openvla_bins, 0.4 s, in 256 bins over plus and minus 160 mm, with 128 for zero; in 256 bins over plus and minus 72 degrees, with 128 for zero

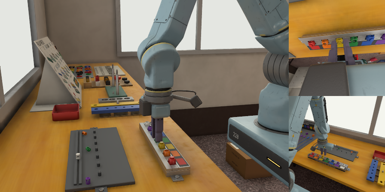R 33 98 704, 1 97 24, -30 -23 92, 15. Base. Camera 321, -1 -97 -24

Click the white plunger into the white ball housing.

65 127 115 128 80 116 53 128 128 128
